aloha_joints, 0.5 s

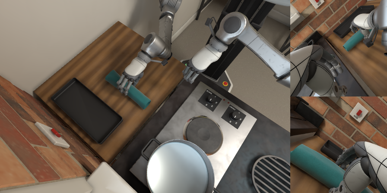R joints 3 22 -21 101 -23 -45 51, 633 -306 892, 44 -7 -89, 88 -14 45, 56, tips 13 15 134, 25 87 135, 7 87 135, -12 88 131. L joints 56 22 -82 124 20 -95 88, 472 -87 997, -1 0 -100, -95 32 1, 30, tips 15 -27 134, 25 -74 135, 6 -74 135, -11 -75 132. Torso joints 854. Base. Camera 891 -66 1620, -33 -20 -92, -52 85 0
[0.985, 0.378, -1.435, 2.157, 0.346, -1.661, 1.538, 0.29, 0.015, -0.027, 0.134, 0.025, -0.074, 0.135, 0.006, -0.074, 0.135, -0.011, -0.075, 0.132, 0.047, 0.388, -0.368, 1.761, -0.401, -0.783, 0.895, 0.54, 0.013, 0.015, 0.134, 0.025, 0.087, 0.135, 0.007, 0.087, 0.135, -0.012, 0.088, 0.131, 0.854, 0.000, 0.000, 0.000]

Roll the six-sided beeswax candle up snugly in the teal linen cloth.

[0.985, 0.378, -1.435, 2.157, 0.346, -1.662, 1.538, 0.29, 0.015, -0.026, 0.134, 0.025, -0.074, 0.135, 0.006, -0.074, 0.135, -0.011, -0.075, 0.132, 0.042, 0.398, -0.377, 1.766, -0.407, -0.784, 0.912, 0.55, 0.013, 0.014, 0.134, 0.025, 0.087, 0.135, 0.007, 0.087, 0.135, -0.011, 0.088, 0.131, 0.853, 0.000, 0.000, 0.000]
